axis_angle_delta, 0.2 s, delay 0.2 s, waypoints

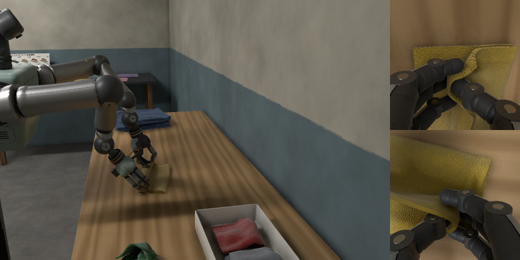R 522 -29 35, 60 8 -79, 13 -99 -1, 0, tips 0 -9 145, 23 -6 143, 0 9 148, -23 -3 144. L 566 180 33, 34 -6 -94, 92 -20 34, 2, tips 0 6 143, 23 0 143, 0 -14 148, -23 -3 145. Base. Camera 458 -1401 674, 19 94 -29, 98 -20 0

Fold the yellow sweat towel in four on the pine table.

right position: -1.0 0.2 0.0; thumb: 0.0 -0.3 0.0; index: 0.0 1.6 0.4; middle: 0.0 0.1 -0.2; ring: 0.0 1.3 0.3
left position: -1.0 0.2 0.0; gripper: 0.8; thumb: 0.0 1.0 0.2; index: 0.0 -1.3 0.4; middle: 0.0 0.1 -0.1; ring: 0.0 -1.1 0.2
base: 0.0 0.0 0.0
